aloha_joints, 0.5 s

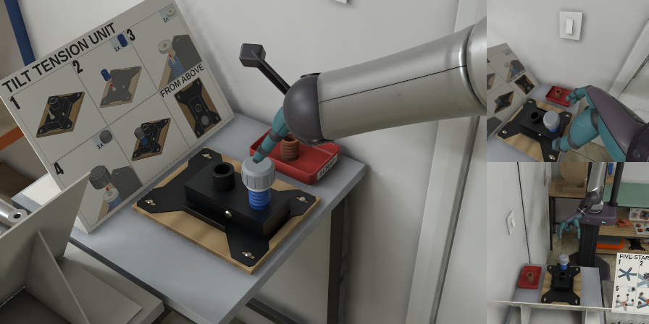R joints -5 9 -11 116 -63 32 139, 541 -125 237, 55 7 -83, 13 -99 0, 84, tips 15 -3 124, 24 96 126, 6 97 125, -10 40 66, -21 39 59. Torso joints 641. Camera 52 450 819, 54 -55 -64, -74 -67 -6
[-0.094, 0.161, -0.192, 2.024, -1.108, 0.552, 2.422, 0.87, 0.015, -0.003, 0.124, 0.024, 0.096, 0.126, 0.006, 0.097, 0.125, -0.010, 0.040, 0.066, -0.021, 0.039, 0.059, 0.641]

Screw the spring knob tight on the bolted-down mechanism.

[-0.091, 0.161, -0.193, 2.023, -1.105, 0.550, 2.416, 0.88, 0.014, -0.002, 0.124, 0.024, 0.096, 0.126, 0.006, 0.096, 0.125, -0.010, 0.040, 0.066, -0.021, 0.039, 0.059, 0.641]
